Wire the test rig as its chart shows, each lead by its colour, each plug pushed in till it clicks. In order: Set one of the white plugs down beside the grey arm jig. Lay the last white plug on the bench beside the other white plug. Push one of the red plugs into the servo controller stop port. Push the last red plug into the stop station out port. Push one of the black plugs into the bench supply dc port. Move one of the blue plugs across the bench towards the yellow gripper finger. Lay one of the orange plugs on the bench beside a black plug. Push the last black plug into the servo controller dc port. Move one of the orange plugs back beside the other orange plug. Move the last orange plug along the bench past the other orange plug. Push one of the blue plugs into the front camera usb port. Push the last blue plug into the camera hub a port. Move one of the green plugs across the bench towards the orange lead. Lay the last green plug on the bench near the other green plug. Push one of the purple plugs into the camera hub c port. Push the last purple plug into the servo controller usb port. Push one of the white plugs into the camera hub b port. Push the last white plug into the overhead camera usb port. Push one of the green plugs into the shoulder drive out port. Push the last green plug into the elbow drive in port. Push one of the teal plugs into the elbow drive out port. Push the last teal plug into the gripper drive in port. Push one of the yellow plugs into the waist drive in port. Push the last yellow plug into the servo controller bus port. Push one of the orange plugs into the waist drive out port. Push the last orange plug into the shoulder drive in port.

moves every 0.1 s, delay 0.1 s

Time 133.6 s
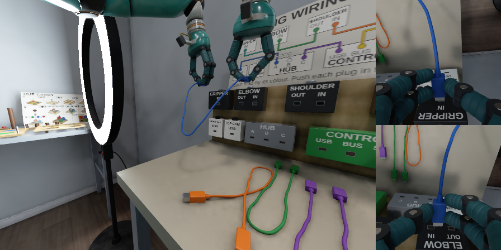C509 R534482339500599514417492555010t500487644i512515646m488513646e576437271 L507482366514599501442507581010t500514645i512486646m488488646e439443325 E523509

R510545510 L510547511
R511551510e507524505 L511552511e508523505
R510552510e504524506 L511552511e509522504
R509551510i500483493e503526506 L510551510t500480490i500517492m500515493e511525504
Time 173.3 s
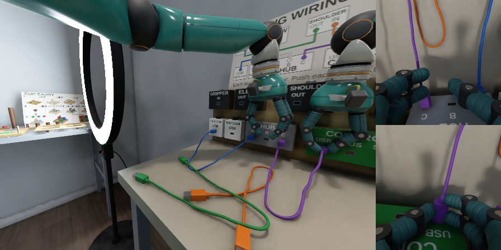C509 R577525324500599511416494554008t500489644i512514646m488513646e611459252 L549519337512599501443506582021t500520645i512481647m488481646e469460325 E523509

R502500502500501500500
hold
hold
hold
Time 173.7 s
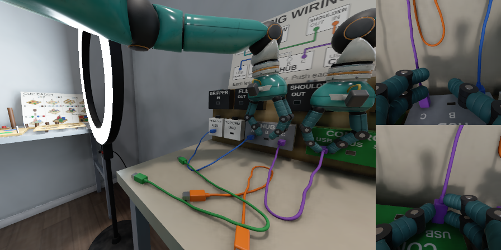C509 R577525323500599511416494554008t500489644i512514646m488513646e611459252 L549520337512599500443507582021t500520645i512481647m488481646e468460324 E523509

hold
E488500
E462500
E434500
E418500
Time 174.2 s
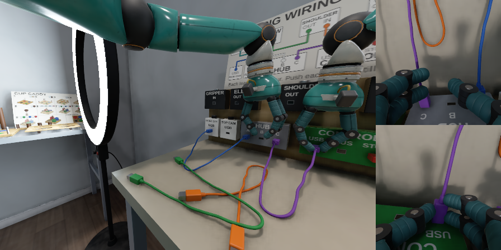C509 R572525328499599511413494550008t500489644i512514646m488513646e610459258 L544520339512599501439506579021t500520645i512481647m488481646e463460323 E520509

E425500
E450500
hold
R501500503
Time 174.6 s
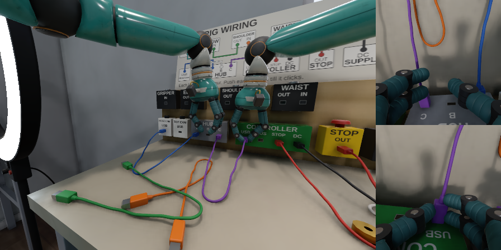C509 R537525347496599510402494520008t500489644i512514646m488513646e595459292 L507520349511599505417506556021t500520645i512481647m488481646e436460308 E502509

hold
hold
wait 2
R501500503501501500500i500480491m500478490
R500499501t500518491i500485494m500484493
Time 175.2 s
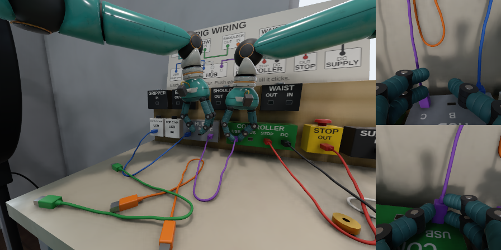C509 R533525348496599510402494517008t500489644i512514646m488513646e593459295 L503520349511599505416506553021t500520645i512481647m488481646e433460307 E500509

R498492495t500504498i500496499m500496498
R495483489501501500500t500493501i500504501m500504500 L500500500500501500500
R493471483500505500500t500492501i500505501m500505500 L500497497500504500500
R495466482500510499500 L500495494500508500500
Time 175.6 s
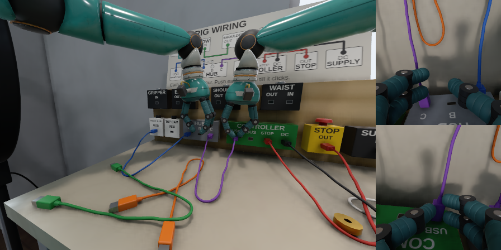C509 R532520345496599511402494519010t500487644i512514646m488513646e594457294 L503520349511599505416507555021t500520645i512481647m488481646e433460306 E500509

R496477480500517499500 L500495491501516500500
R496493477500524499500e501489496 L500494488501523501500
R496500475500528499500e500490497 L500494486501525501500
R496500475500528500500e499492498 L500493486501525500500
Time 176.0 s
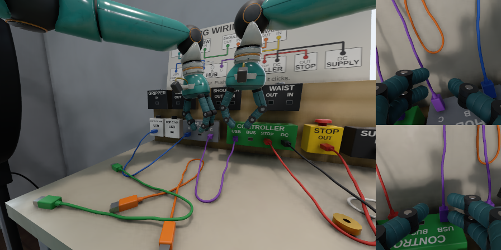C509 R530512336500599512412495547021t500480645i512518647m488518647e595451292 L503517345511599503434505575021t500520645i512481647m488481646e431459306 E500509

R495501474499528500500e498493499 L500494485501526500500
R494500475499528499500e496494501 L501493486501526500500
R494501475500528499500e494495502 L501495485501525501500
R495501476500528499500 L501495485501525501500
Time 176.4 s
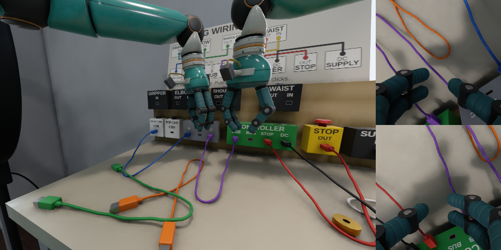C509 R528513324506599510439496579021t500480645i512518647m488518647e594448292 L503515338512599500468504595021t500520645i512481647m488481646e429458306 E500509

R495500476499528500500 L502495485501525500500
R494500477499526500500 L502495486500524500500
R495500482499521500500 L502497488500519500500
R497500488499515500500 L502498492500513500500
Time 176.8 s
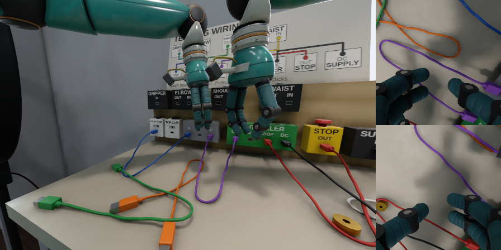C509 R525513314510599506475497597021t500480645i512518647m488518647e592447293 L504513332511599497504503600021t500520645i512481647m488481646e428458306 E500509

R498500494500508500500 L500499496500507500500
R499500498
hold
hold
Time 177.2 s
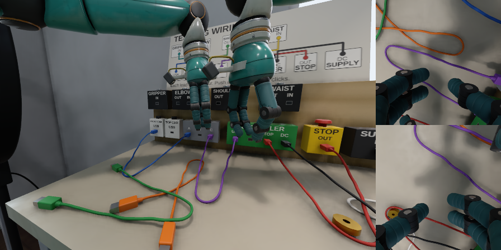C509 R525513312511599505485497599021t500480645i512518647m488518647e591446293 L504512330511599496513502599021t500520645i512481647m488481646e428459306 E500509

B499499499
B498495495
B498490490
B496485485
B495480480
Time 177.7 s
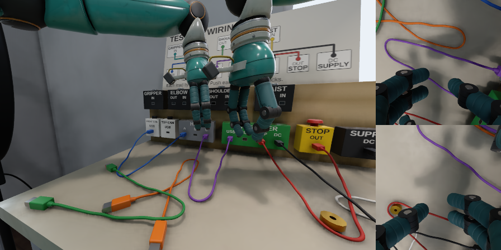C509 R525512312511599505485497599021t500480645i512518647m488518647e590446294 L504512330511599496513502599021t500520645i512481647m488481646e427459306 E500509

B493475476
B492472473
B491469470
B491467467
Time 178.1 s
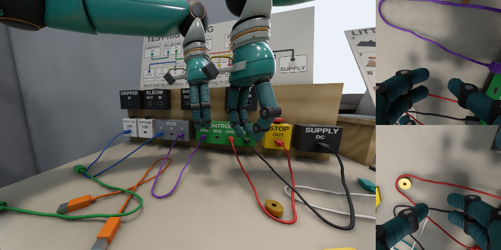C509 R525513312511599505485497599021t500480645i512518647m488518647e588446294 L504512330511599496513502599021t500520645i512481647m488481646e425459305 E500509

B490465465
B490464465
B490464465
B490465465
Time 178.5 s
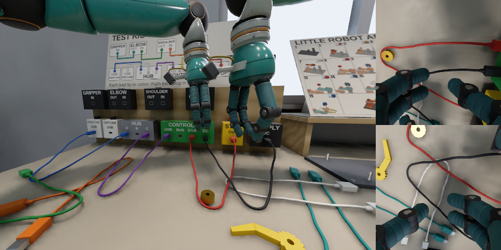C509 R525513312510599505485497599021t500480645i512518647m488518647e588446295 L504512330510599496513503599021t500520645i512481647m488481646e424459305 E500509

B491467467
L500500500 B492470470
B492473473
B493476476
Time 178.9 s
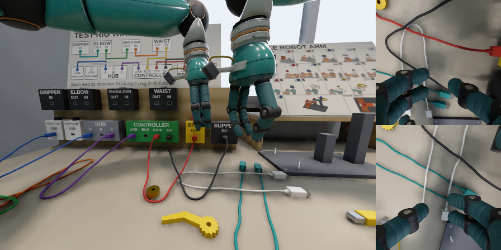C509 R525513312510599505485497599021t500480645i512518647m488518647e588446294 L504512330510599496513503599021t500520645i512481647m488481646e425459305 E500509

B495480480
B496485485
B497490490
hold
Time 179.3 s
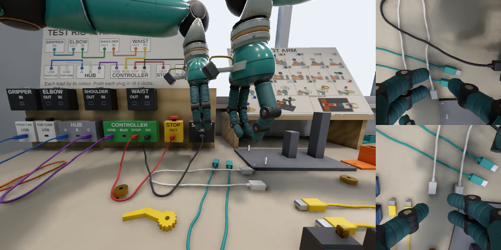C509 R525513312510599505485497599021t500480645i512518647m488518647e590446293 L504512330510599496513502599021t500520645i512481647m488481646e427459306 E500509

hold
hold
hold
hold
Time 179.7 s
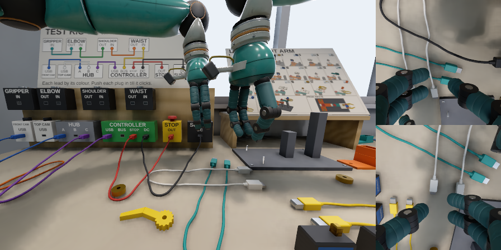C509 R525513312511599505485497599021t500480645i512518647m488518647e591446293 L504512330511599496513502599021t500520645i512481647m488481646e428459306 E500509

R503503498500501500500 L505505504500497500500
R504507497499502500500 L509510508500495500500
R504508498499502500500 L510511509500494500500m500501500
R504507498499502500500 L510510509501495500500
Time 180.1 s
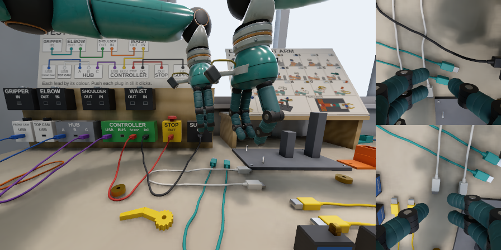C509 R526514311511599504487498599021t500480645i512518647m488518647e592447293 L506515332511599497508503600021t500520645i512481647m488481646e430460306 E500509

L506506505501497500500
R501502499
hold
R500500500
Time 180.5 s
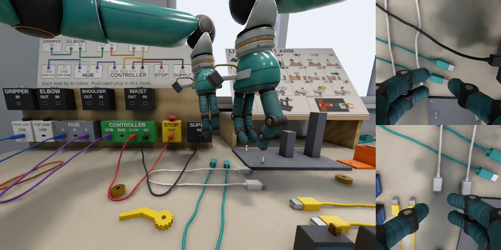C509 R527516310511599503488498599021t500480645i512518647m488518647e592448292 L509517334511599498504502600021t500520645i512481647m488482646e433461306 E500509

R500501500
R500510500
R500521499
R500530499
R501536499
